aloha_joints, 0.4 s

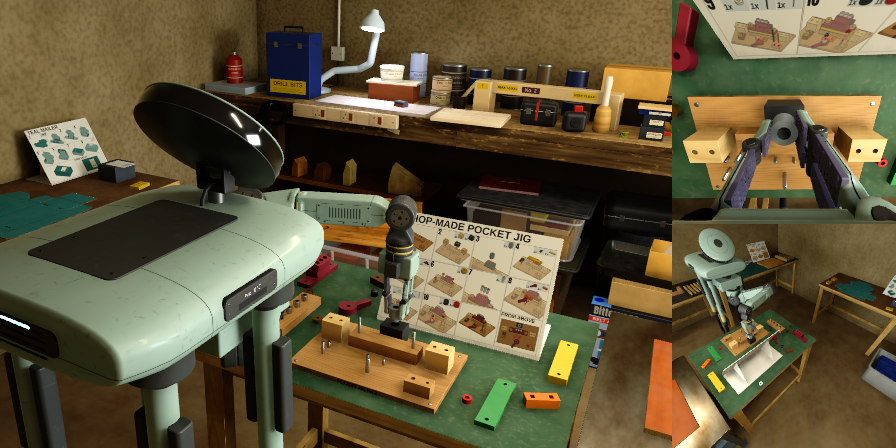R joints -42 110 80 112 67 91 -73, 639 -136 945, 0 0 -100, 1 -100 0, 29. Torso joints 618. Base. Camera -629 -658 1691, 82 45 -36, 49 -87 2
[-0.727, 1.925, 1.390, 1.955, 1.175, 1.596, -1.278, 0.24, 0.618, 0.000, 0.000, 0.000]

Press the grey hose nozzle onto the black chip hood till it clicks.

[-0.732, 1.921, 1.395, 1.964, 1.179, 1.589, -1.284, 0.00, 0.618, 0.000, 0.000, 0.000]
